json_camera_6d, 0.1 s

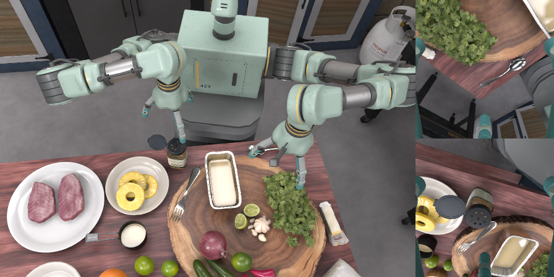R -102 -64 1007, -2 51 86, 99 12 -5, 142, tips 0 -81 147, 70 41 147, -70 41 147. L 198 51 901, -2 51 86, -99 -12 4, 142, tips 0 81 147, 71 -41 147, -71 -41 147. Camera 1019, 2 -51 -86
{"right": {"position": [-0.102, -0.064, 1.007], "rotation": [0.126, -0.854, 0.505, 0.992, 0.119, -0.047], "gripper": 0.142, "thumb": [0.000, -0.081, 0.147], "index": [0.070, 0.041, 0.147], "middle": [-0.070, 0.041, 0.147]}, "left": {"position": [0.198, 0.051, 0.901], "rotation": [-0.124, 0.853, -0.506, -0.992, -0.118, 0.045], "gripper": 0.142, "thumb": [0.000, 0.081, 0.147], "index": [0.071, -0.041, 0.147], "middle": [-0.071, -0.041, 0.147]}}

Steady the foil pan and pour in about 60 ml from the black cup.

{"right": {"position": [-0.106, -0.055, 1.001], "rotation": [0.074, -0.846, 0.528, 0.997, 0.075, -0.019], "gripper": 0.124, "thumb": [0.000, -0.069, 0.147], "index": [0.060, 0.035, 0.147], "middle": [-0.060, 0.035, 0.147]}, "left": {"position": [0.195, 0.052, 0.900], "rotation": [-0.115, 0.855, -0.506, -0.993, -0.115, 0.032], "gripper": 0.124, "thumb": [0.000, 0.069, 0.147], "index": [0.061, -0.035, 0.147], "middle": [-0.061, -0.035, 0.147]}}
